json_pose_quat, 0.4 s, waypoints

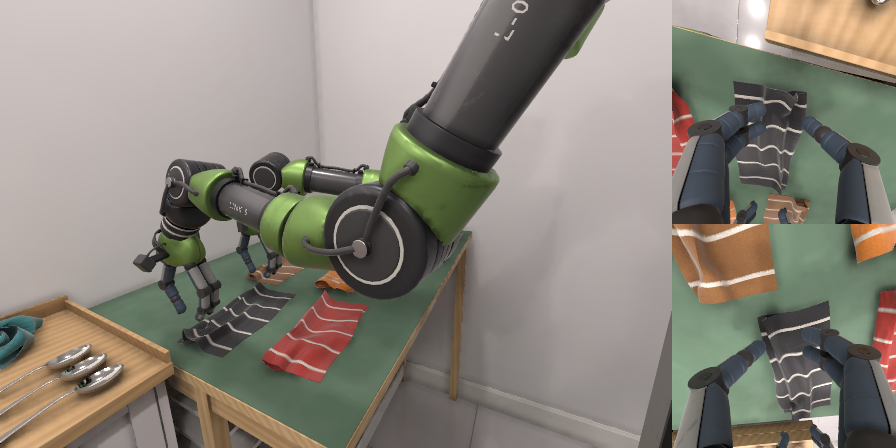R 665 -70 850, -5 0 -100, -100 4 5, 40, tips 0 -29 145, 12 28 146, -12 28 146. L 661 127 849, -5 0 -100, 100 8 -5, 39, tips 0 29 145, 12 -28 147, -12 -27 147. Base. Camera 182 462 1127, 45 -86 -25, -89 -45 -4
{"right": {"position": [0.665, -0.070, 0.850], "rotation": [0.018, 0.694, -0.720, -0.015], "gripper": 0.040, "thumb": [0.000, -0.029, 0.145], "index": [0.012, 0.028, 0.146], "middle": [-0.012, 0.028, 0.146]}, "left": {"position": [0.661, 0.127, 0.849], "rotation": [0.018, -0.676, -0.736, 0.017], "gripper": 0.039, "thumb": [0.000, 0.029, 0.145], "index": [0.012, -0.028, 0.147], "middle": [-0.012, -0.027, 0.147]}, "base": [0.000, 0.000, 0.000]}

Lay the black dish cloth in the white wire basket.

{"right": {"position": [0.681, -0.065, 0.805], "thumb": [0.000, -0.030, 0.146]}, "left": {"position": [0.677, 0.124, 0.803], "rotation": [0.019, -0.683, -0.730, 0.018], "gripper": 0.040, "thumb": [0.000, 0.030, 0.145]}}
